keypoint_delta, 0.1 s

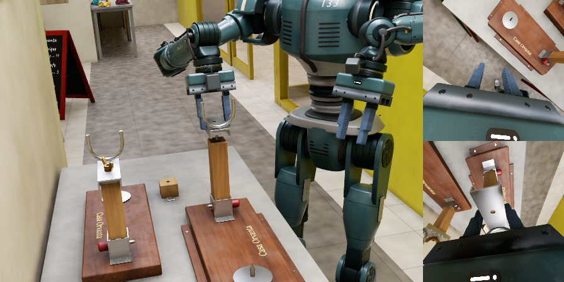R -16 383 1175, 6 96 -27, 98 0 20, 48. L 263 371 1000, -27 94 -22, -63 0 77, 40. Base. Camera 1477, -2 34 94, 100 6 0

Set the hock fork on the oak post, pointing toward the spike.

R500507500510500500491500496 L500500501 B500500500
